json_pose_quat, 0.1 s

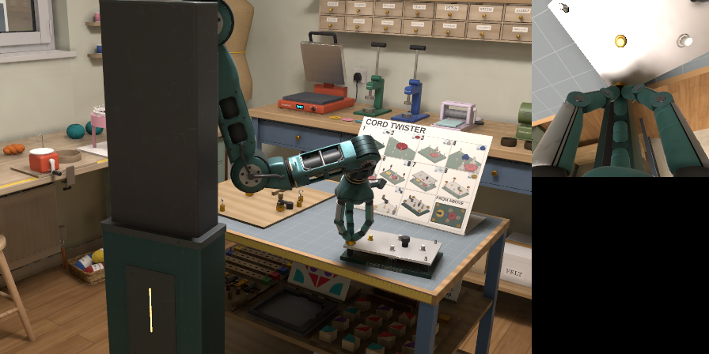R 296 -286 70, 0 -1 -100, -89 -45 1, 5, tips 0 -10 153, 9 5 153, -10 6 153. Base. Camera -1104 -643 651, 88 37 -29, 40 -92 2
{"arm": {"position": [0.296, -0.286, 0.070], "rotation": [0.003, 0.852, -0.523, -0.001], "gripper": 0.005, "thumb": [0.000, -0.010, 0.153], "index": [0.009, 0.005, 0.153], "middle": [-0.010, 0.006, 0.153]}, "base": [0.000, 0.000, 0.000]}

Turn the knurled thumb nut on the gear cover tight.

{"arm": {"position": [0.296, -0.286, 0.063], "rotation": [0.003, 0.745, -0.667, -0.001], "gripper": 0.006, "thumb": [0.000, -0.011, 0.153], "index": [0.009, 0.006, 0.152], "middle": [-0.009, 0.006, 0.153]}}
